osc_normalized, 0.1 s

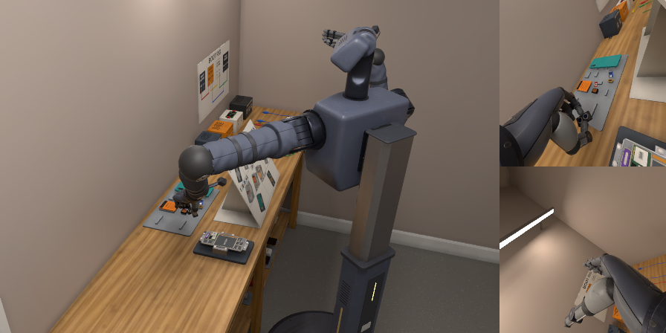R 526 -295 633, 63 77 11, 77 -64 5, 96, tips 15 -12 123, 21 106 124, 4 106 125, -13 107 122, -28 104 102. L 370 421 111, 9 -7 -99, -100 2 -9, 6, tips 18 -31 107, 18 -60 108, 7 -44 65, -10 -42 58, -22 -41 52. Base. Camera -921 1058 1135, 71 -49 -50, -55 -83 4

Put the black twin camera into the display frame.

[0.000, 0.000, 0.000, 0.000, 0.000, 0.000, -1.00, 0.000, 0.000, 0.000, 0.000, 0.000, 0.000, 0.000, 0.000, 0.000, 0.000, 0.000, 0.000, 0.000, 0.000, 0.000, -0.058, -0.005, -0.011, 0.018, 0.001, -0.113, 1.00, 0.000, 0.000, 0.000, 0.000, 0.000, 0.000, 0.000, 0.000, 0.000, 0.000, 0.000, 0.000, 0.000, 0.000, 0.000, 0.000, 0.000, 0.000]
